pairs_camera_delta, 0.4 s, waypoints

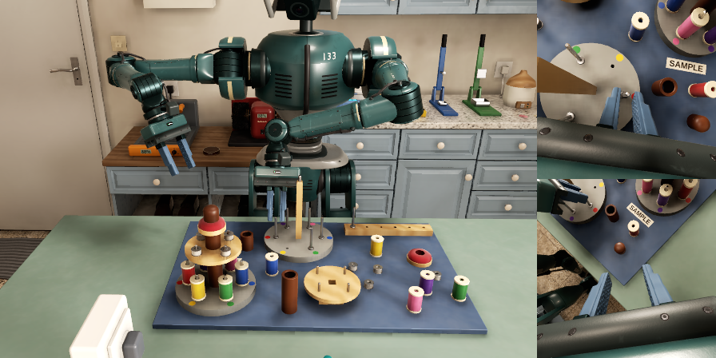R -213 -30 1153, 39 91 11, -60 34 -72, 45. L 19 92 1140, -4 100 -9, -100 -3 8, 18. Base. Camera 643, -1 -91 -42

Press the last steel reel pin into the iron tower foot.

R: position x=+0 y=+0 z=+0 | L: position x=+40 y=-150 z=-47 rotation rx=+0.2 ry=+22.3 rz=+10.0 | base forward=+0 left=+0 turn_left=+0.0
